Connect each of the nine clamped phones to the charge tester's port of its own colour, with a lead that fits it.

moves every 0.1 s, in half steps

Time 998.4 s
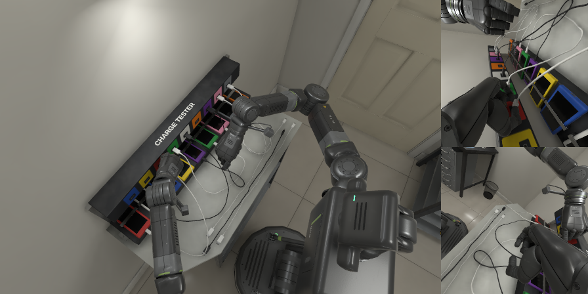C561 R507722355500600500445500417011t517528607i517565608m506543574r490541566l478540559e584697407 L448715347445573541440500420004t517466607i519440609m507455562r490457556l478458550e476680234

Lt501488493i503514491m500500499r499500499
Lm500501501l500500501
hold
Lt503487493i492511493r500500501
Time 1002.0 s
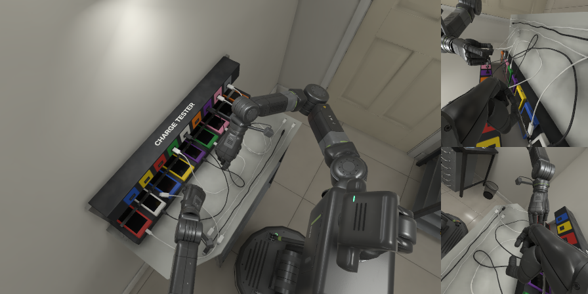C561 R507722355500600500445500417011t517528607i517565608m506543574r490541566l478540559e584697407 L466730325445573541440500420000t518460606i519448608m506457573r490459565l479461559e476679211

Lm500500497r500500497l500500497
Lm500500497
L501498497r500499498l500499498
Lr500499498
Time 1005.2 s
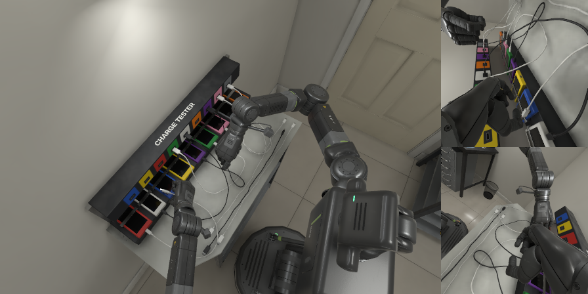C561 R507722355500600500445500417011t517528607i517565608m506543574r490541566l478540559e584697407 L454734330434568531457500410012t517472608i517434608m506457572r490460565l478460558e475687217

L448516521503474508500m500499502l500500501
L457512517503478508500
L468508512504484505500
L482502504i500501500l501501501
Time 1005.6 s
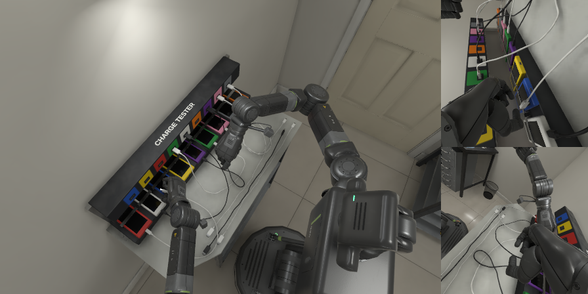C561 R507722355500600500445500417011t517528607i517565608m506543574r490541566l478540559e584697407 L445737334427565522471500404012t517472606i517433608m506457574r490460566l478460559e475693223

L491498499501496502500
hold
hold
hold
hold
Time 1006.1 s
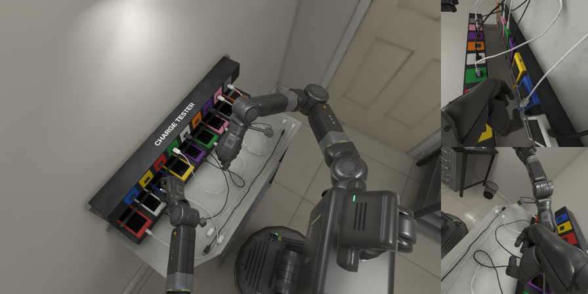C561 R507722355500600500445500417011t517528607i517565608m506543574r490541566l478540559e584697407 L444737334426564521473500404012t517472606i517434608m506457574r490460566l479461560e475694224

L502508499
L503518501503502501500
L503524503
L503520503
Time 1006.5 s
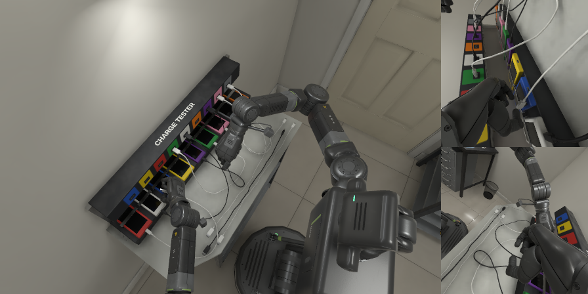C561 R507722355500600500445500417011t517528607i517565608m506543574r490541566l478540559e584697407 L444740334426564522472500404012t517472606i517434608m506457574r490460566l479461560e476696224

L504512505
L505508507
L503502509
L503498509
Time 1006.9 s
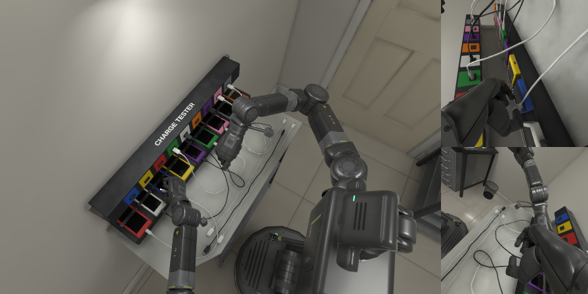C561 R507722355500600500445500417011t517528607i517565608m506543574r490541566l478540559e584697407 L445742336426564522472500404012t517472606i517434608m506457574r490460566l479461560e476698225

L503498509
L505498507
L505498507
L504498505
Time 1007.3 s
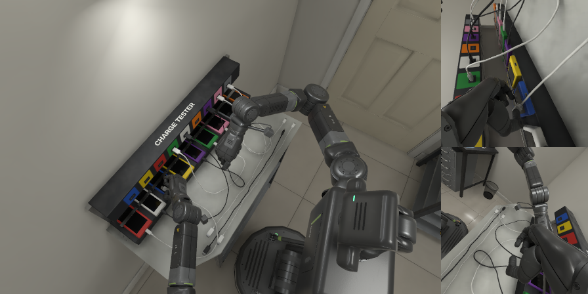C561 R507722355500600500445500417011t517528607i517565608m506543574r490541566l478540559e584697407 L445742338426564522472500404012t517472606i517434608m506457574r490460566l479461560e476698227

L503498503
hold
hold
hold
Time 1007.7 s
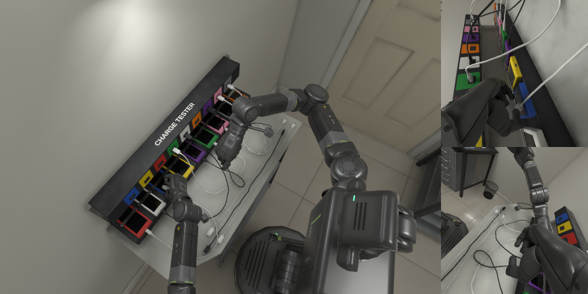C561 R507722355500600500445500417011t517528607i517565608m506543574r490541566l478540559e584697407 L445742339426564522472500404012t517472606i517434608m506457574r490460566l479461560e476698228

hold
hold
L500498494498506501500
L496496489498512501500
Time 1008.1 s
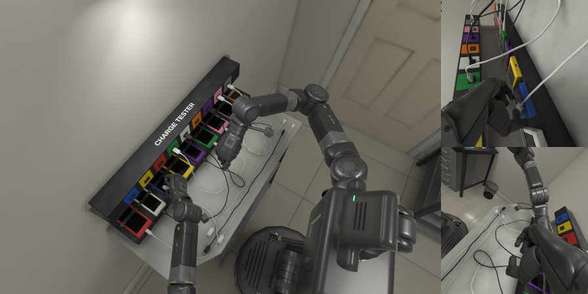C561 R507722355500600500445500417011t517528607i517565608m506543574r490541566l478540559e584697407 L445742339426564522471500404012t517472606i517434608m506457574r490460566l479461560e476698228

L495496487499516503500e495470487
L495496487501516502500e496474484
L499500492e498488494
L500504494e499500498
